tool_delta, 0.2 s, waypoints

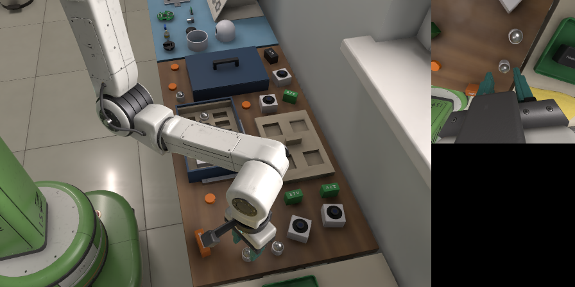R 52 771 331, 0 100 0, 65 0 -76, 40. Base. Camera 832, -2 78 62, 100 2 0

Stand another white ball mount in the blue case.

R500502504499500499500 B500500500
